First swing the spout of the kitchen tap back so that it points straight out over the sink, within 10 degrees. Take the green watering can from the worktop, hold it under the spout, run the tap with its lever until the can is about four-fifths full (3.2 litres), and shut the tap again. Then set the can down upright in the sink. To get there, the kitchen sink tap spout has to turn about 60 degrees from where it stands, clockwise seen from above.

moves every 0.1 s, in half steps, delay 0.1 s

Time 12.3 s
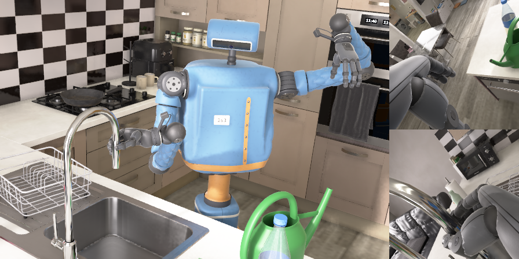C520 R446649606442523422420499560014t519530622i525558623m506562623r486565621e480694681 L644594665500600500478500598096t517513622i529394623m506393625r482393621e686594728

Rt498481500i502524500m500521501r499512500
Rt498483500i502522500m500516501r499513500
Rt499491501i501511501m500508501r499508500
Ri500502501m500501501
Ri500498501r500501500
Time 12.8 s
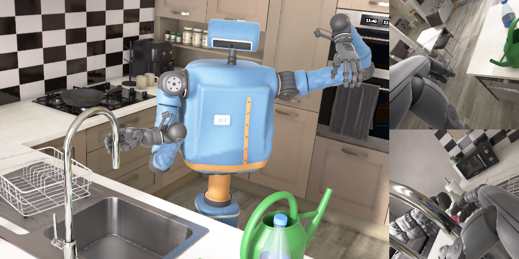C520 R447648607442523422420500560055t517511623i527583624m506582624r484581621e481694681 L644594665500600500478500598096t517513622i529394623m506393625r482393621e686594728

Rt500501500
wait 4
R496500501
hold
hold
R496498503
hold
R499498504
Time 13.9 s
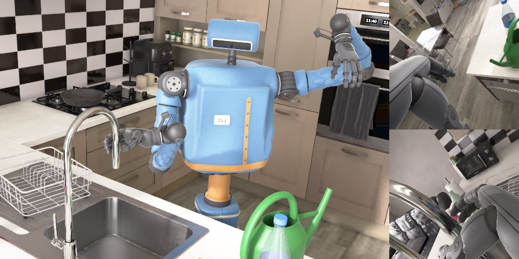C520 R447649607442523422420500560052t517512623i527581625m506581625r484581621e480694681 L644594665500600500478500598096t517513622i529394623m506393625r482393621e686594728

R507494515
R519490527
R534486543500498500500
R545484549502494502500
R549488526505484507500e505508517
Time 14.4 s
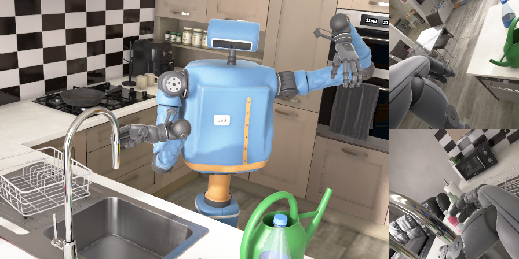C520 R452647614443523421419499559052t517512623i527581625m506581625r484581621e483695683 L644594665500600500478500598096t517513622i529394623m506393625r482393621e686594728

R548494495508474511500e490504514
R543498478510468512500
R542500474512466510500
R542500476510466512500
R542498476510468512500
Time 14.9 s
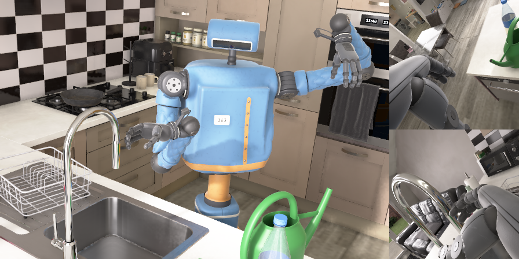C520 R466646610462527411407487535052t517512623i527581625m506581625r484581621e482696687 L644594665500600500478500598096t517513622i529394623m506393625r482393621e686594728

R542498476510468510500
R542498476510468510500
R540498476510468512500e477496494
R540498474510466512500e474494491
R542498474510466512500e478494490
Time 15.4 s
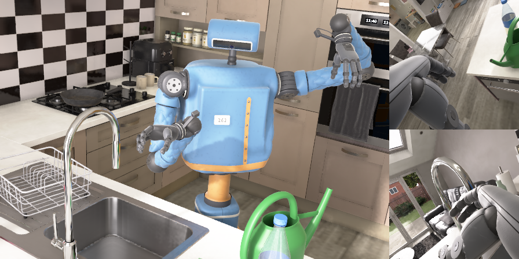C520 R479646603487533406404473504052t517512623i527581625m506581625r484581621e478696688 L644594665500600500478500598096t517513622i529394623m506393625r482393621e686594728

R542498476510468510500e481492487
R542498476510468510500
R542498474510468512500
R542498474510468512500
R542496474512468510500
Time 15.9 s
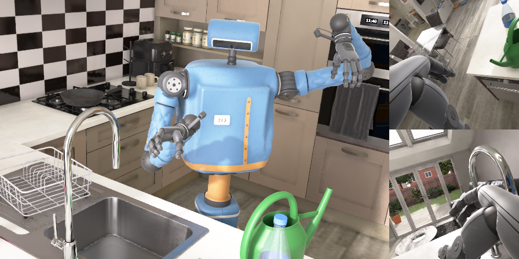C520 R492647595511542410411464472052t517512623i527581625m506581625r484581621e473694684 L644594665500600500478500598096t517513622i529394623m506393625r482393621e686594728

R542496474512466510500
R542496472510466512500e476480468
R542498472510468512500e475478466
R542498474510468510500e481478465
R542498474510468510500
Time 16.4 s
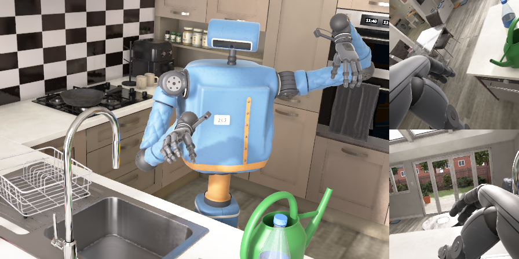C520 R506647588532554422429460443052t517512623i527581625m506581625r484581621e468690676 L644594665500600500478500598096t517513622i529394623m506393625r482393621e686594728

R544496472510468512500
R548496471510468512500
R550498473510466510500
R552500472510466510500
R552498472510468510500
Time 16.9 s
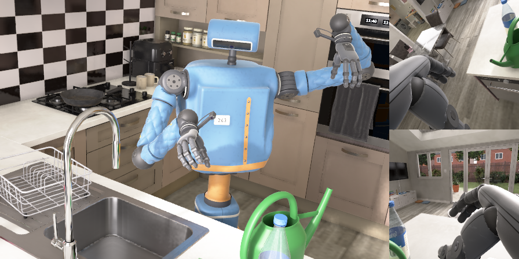C520 R518647581546564439452460422052t517512623i527581625m506581625r484581621e465683666 L644594665500600500478500598096t517513622i529394623m506393625r482393621e686594728

R552498472512468512500
R552498472510468512500
R552498470510468510500
R553500470510468510500
R553500470510468510500
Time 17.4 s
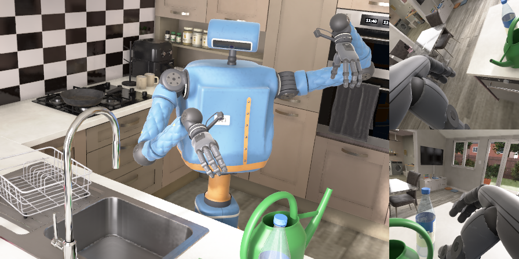C520 R535648572553576464486466407052t517512623i527581625m506581625r484581621e468673654 L644594665500600500478500598096t517513622i529394623m506393625r482393621e686594728

R554500472510468512500
R554498472510468512500
R554498472510468510500
R553500470510468510500
R555500470510468512500
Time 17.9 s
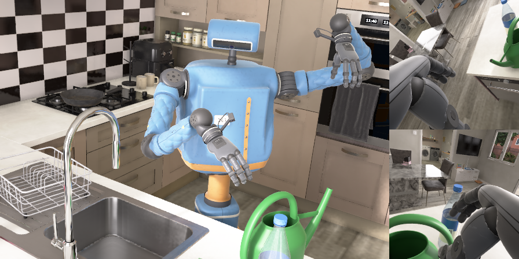C520 R550649564552585489519476405052t517512623i527581625m506581625r484581621e476661642 L644594665500600500478500598096t517513622i529394623m506393625r482393621e686594728

R555500470510468512500
R554500472510470510500
R548500475510472508500
R543500480508476509500
R530498486505484507500
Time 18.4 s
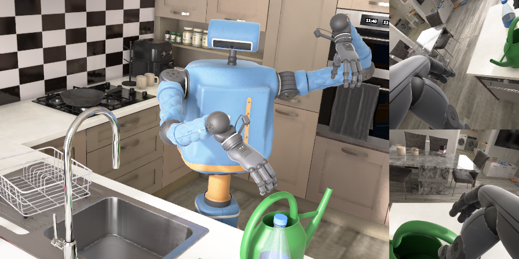C520 R563650557544589510545488412052t517512623i527581625m506581625r484581621e492642633 L644594665500600500478500598096t517513622i529394623m506393625r482393621e686594728

R517498493503490504500
R506500497500494502500
hold
hold
hold
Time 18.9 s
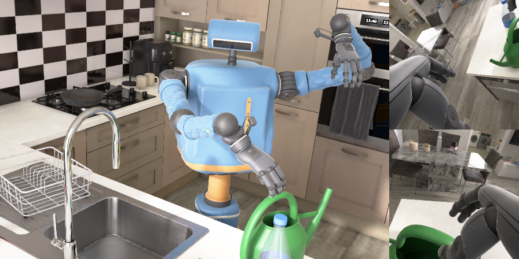C520 R569650555539591517555492417052t517512623i527581625m506581625r484581621e501632632 L644594665500600500478500598096t517513622i529394623m506393625r482393621e686594728

R501508506
R506520509
R510528510
R512530512
R512534512
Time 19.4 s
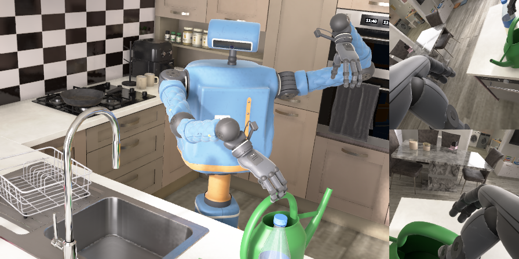C520 R571655556539591517554492416052t517512623i527581625m506581625r484581621e501635632 L644594665500600500478500598096t517513622i529394623m506393625r482393621e686594728

R512532510
R510528510
R508522509
R503512506
R499500504
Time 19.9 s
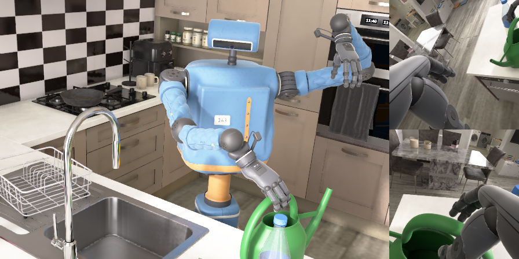C520 R574664558539591517554492416052t517512623i527581625m506581625r484581621e503640634 L644594665500600500478500598096t517513622i529394623m506393625r482393621e686594728

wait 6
R497496505
hold
hold
R496496503
Rt500505500i500495500m500495500r500495500
hold
Ri500495500m500495500
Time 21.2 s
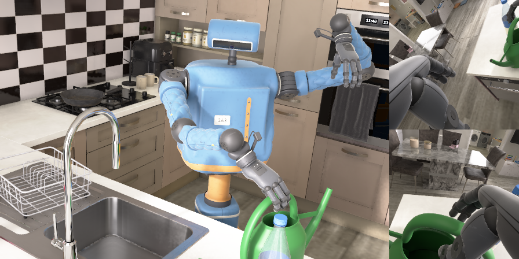C520 R574663558539591517554492416048t517514623i526579625m506579625r485579621e503641634 L644594665500600500478500598096t517513622i529394623m506393625r482393621e686594728

Rt500504500i500495500m500495500r500495500
Rt500504500i500495500m500495500r500495500
Ri500495500m500495500
Rt500504500i500495500m500495500r500495500
Rt500504500i500495500m500495500r500496500
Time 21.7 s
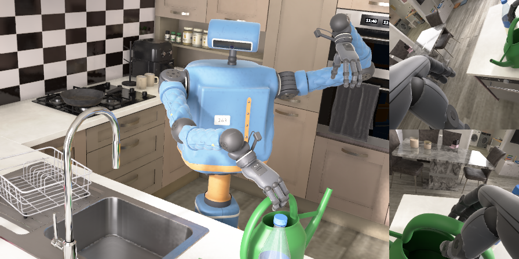C520 R574663558539591517554492416035t517520624i526571625m506571625r485572621e503641634 L644594665500600500478500598096t517513622i529394623m506393625r482393621e686594728

Rt500504500i500495500m500495500r500496500
Rt500504500i500495500m500495500r500496500
Rt500504500i500495500m500495500r500496500
Rt500504500i500499500m500495500r500496500
Rt500504500i500501500m500495500r500496500
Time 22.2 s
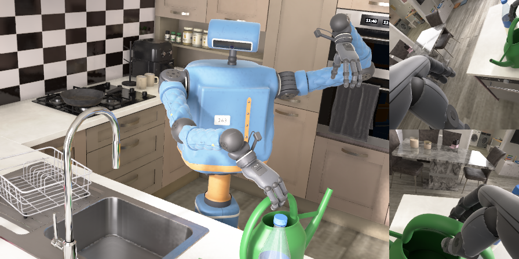C520 R574663558539591517554492416024t517525624i525565625m506565625r486566621e503641634 L644594665500600500478500598096t517513622i529394623m506393625r482393621e686594728

Rt500504500m500495500r500496500
Rt500505500m500495500r500496500
Rt500505500m500495500r500495500
Rt500499500m500494500r500496500
Rt500499500m500494500r500495500
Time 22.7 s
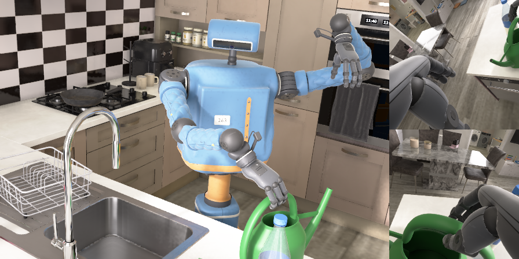C520 R574663558539591517554492416015t517531624i525566625m506557625r486560621e503641634 L644594665500600500478500598096t517513622i529394623m506393625r482393621e686594728

Rt501508498i500495499m500498499
Rt503526491i499487496m500496496
Rt505539482i498479492m500493494
Rt505539480i498478491m500490494r501493497
Rt505534482m500490495r501492497
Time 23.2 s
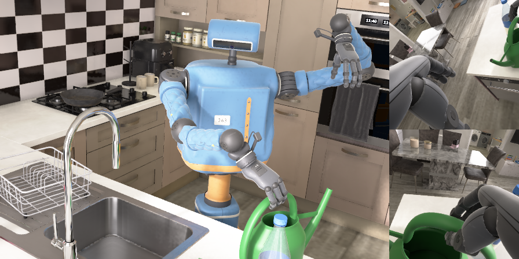C520 R574664558539591517554492416004t516538622i525563624m506553623r487557621e503641634 L644594665500600500478500598096t517513622i529394623m506393625r482393621e686594728

Rt506531484i498478491
hold
Rt506528487i498480492m500492497
Rt506531484i498477491
R496490503
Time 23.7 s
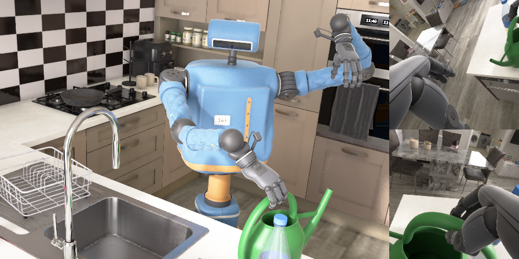C520 R574663558539591516554492416003t517538621i525563624m506553623r487555620e502641634 L644594665500600500478500598096t517513622i529394623m506393625r482393621e686594728

R496480503m500491496
R497464505
R497448505
R496446503
R497458505
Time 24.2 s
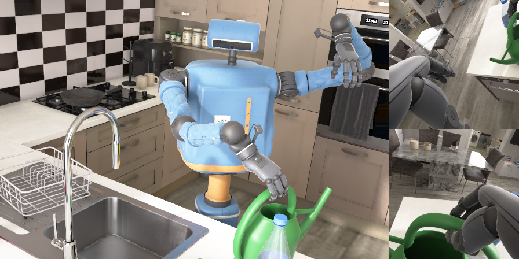C520 R574656558538591516554492416003t517539621i525564624m506552623r487554620e503638633 L644594665500600500478500598096t517513622i529394623m506393625r482393621e686594728

R497474505
R496486503
Ri498476489m500492496
hold
hold
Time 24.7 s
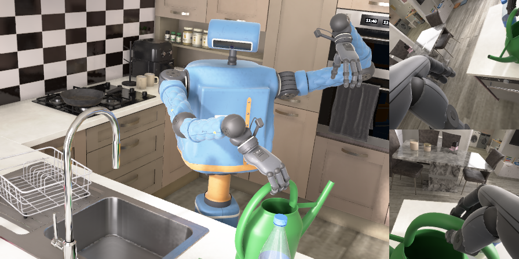C520 R574652558538591516554492416003t517539621i525564624m506552623r487554620e503635633 L644594665500600500478500598096t517513622i529394623m506393625r482393621e686594728

R482494513502502498500
R466494525502504498500
R444496537502508498500e436552506
R428496550502510498500e421558510
R415496560504512497500t504530485m500493497r500494498e414558520
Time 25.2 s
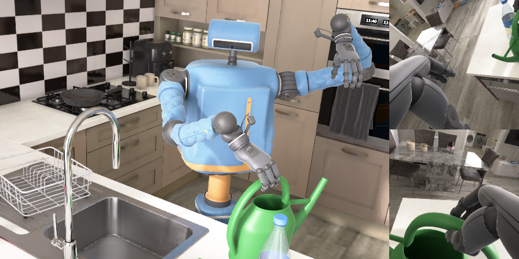C520 R566652564540591515550492414003t517539621i525564624m506552623r487554620e495643633 L644594665500600500478500598096t517513622i529394623m506393625r482393621e686594728

R410494565504512497500
R408494566504512497500
R408496566504512497500
R408496564504512497500
R406496564504512497500
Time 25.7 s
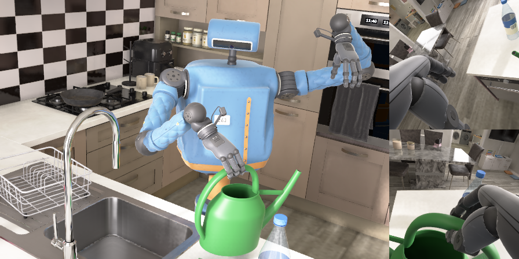C520 R545652579543590511540491409002t517539621i525563624m506552623r487554620e471657641 L644594665500600500478500598096t517513622i529394623m506393625r482393621e686594728

R406496566504512497500
R408496566502512498500
R408496566502512498500
R406496564504514497500
R405496558504516497500
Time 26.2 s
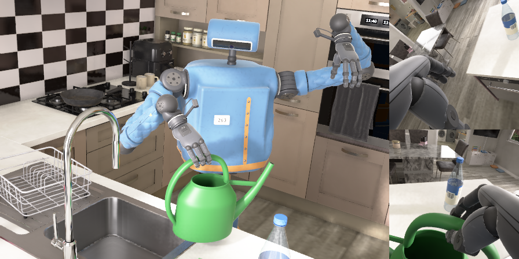C520 R518652598546589505528491404002t517539621i525563624m506552623r487554620e448664656 L644594665500600500478500598096t517513622i529394623m506393625r482393621e686594728

R402496554504520497500
R400494551501526496500
R397494547501528496500e451510586
R396496545502530498500e468520583
R398496545502530498500t504529486i498476490m500494498r500494497
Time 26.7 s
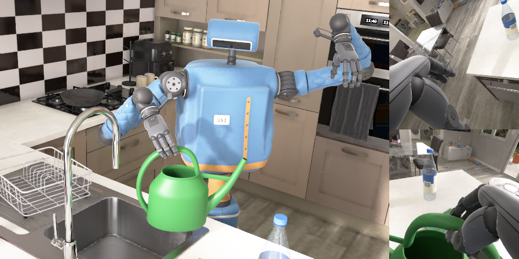C520 R494652610548588497508491401002t517539621i525563624m506552623r487554620e429665678 L644594665500600500478500598096t517513622i529394623m506393625r482393621e686594728

R398496545502530498500
R396496545501530496500
R396496545501530496500
R396496545502530498500
R397496547502530498500
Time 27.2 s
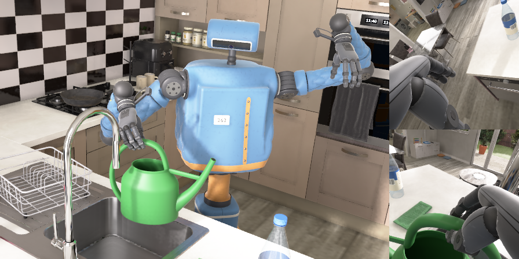C520 R467652622547586483480492402003t517539621i525563624m506552623r487553619e429673699 L644594665500600500478500598096t517513622i529394623m506393625r482393621e686594728

R397500547501530496500e509516559
R400508543499530496500e506510568
R409518535500528498500e515514558
R438544517502518498500e531528545
R471572497502508498500i498475489m500494497r500496498e546536538
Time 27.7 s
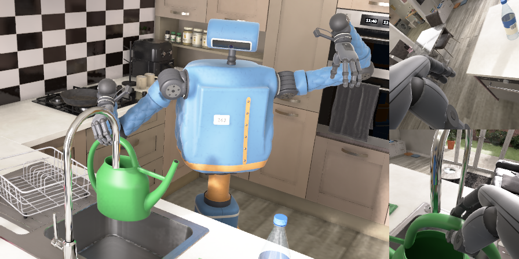C520 R439655633542586470453492412003t517539621i525563624m506552623r487553619e432678714 L644593665500600500478500598096t517513622i529394623m506393625r482393621e686594728

R489586486e551538535
R495584483e548534528
R497578482
R497570482
R496558478
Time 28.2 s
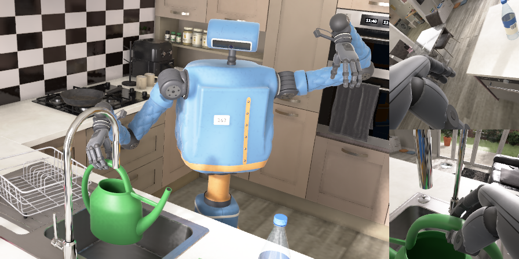C520 R436678628542586470452493413002t516539621i525563624m506552623r487553619e444686722 L644594665500600500478500598096t517513622i529394623m506393625r482393621e686594728

R496546476
R497540472
R497536472
R498530476
R497522482
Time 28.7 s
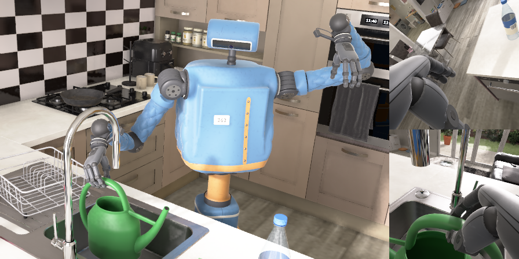C520 R436692620542586470452493413002t516539621i525563624m506552623r487553619e449689721 L644594665500600500478500598096t517513622i529394623m506393625r482393621e686594728

R498510490
hold
Rt505528487i498475488m500495498
R499494504
hold
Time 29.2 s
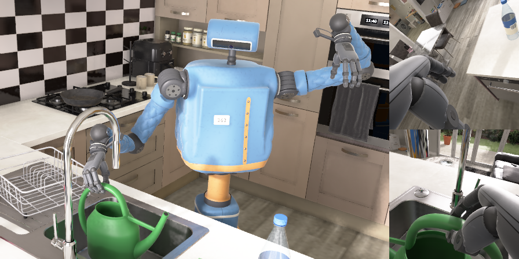C520 R435694618542586470452493413002t516539621i525563624m506552623r487553619e450690720 L644594665500600500478500598096t517513622i529394623m506393625r482393621e686594728

R498496502498500498500
R500500500
R499510496
R499518494
R499522492
